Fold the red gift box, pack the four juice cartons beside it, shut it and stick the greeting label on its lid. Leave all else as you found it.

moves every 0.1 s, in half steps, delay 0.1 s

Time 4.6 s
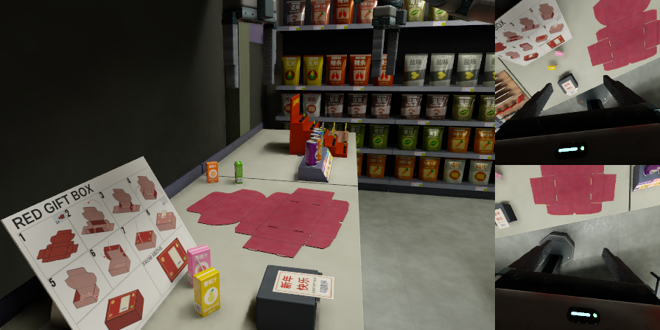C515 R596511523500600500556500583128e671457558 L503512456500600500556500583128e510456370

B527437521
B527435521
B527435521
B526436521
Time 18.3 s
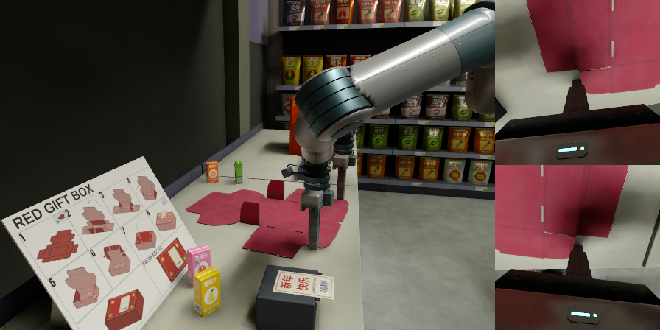C515 R585623575501600501540499592000e633518633 L545623481500600499540501592000e537517406

R494452479 L512450521
R491452474 L513452525e489478515
R491460474 L513460525
R501486496 L503488503
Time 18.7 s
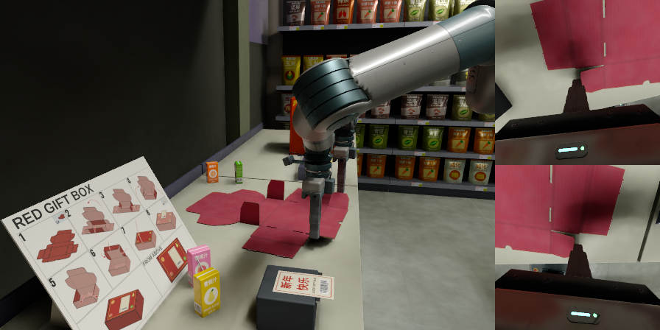C515 R584615572501600501540499592000e631514634 L546615483499600499540501592000e536514407

R512520523 L493520477
R516552530 L491552470
R514566523 L493566475
R508552509e500522492 L498552487
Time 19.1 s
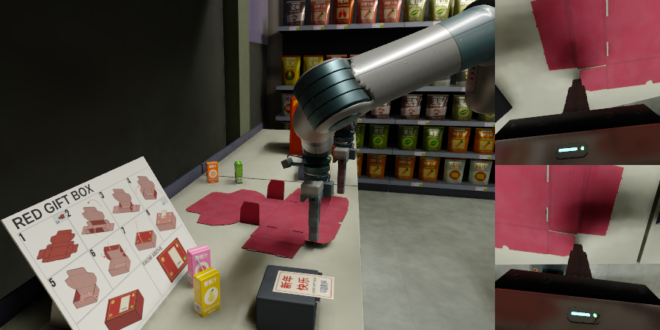C515 R585619575500600500540500592000e633515634 L544619481500600500540500592000e536514405

R503528503 L499528496
hold
hold
hold
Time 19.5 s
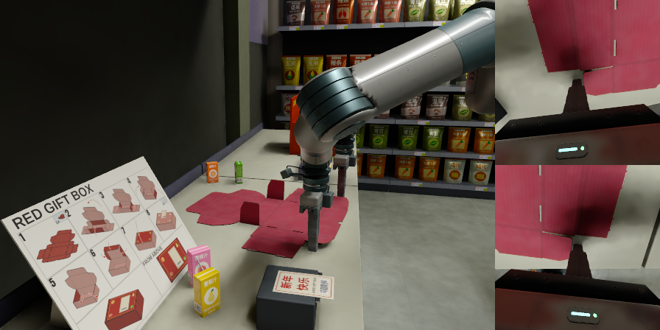C515 R586624576500600500540500592000e634517634 L544624480500600500540500592000e538517405

R498500493 L504498508
R496500486 L504498514
R494496486 L506496514
R497488489 L505488510e493492515
R496472486 L507472513
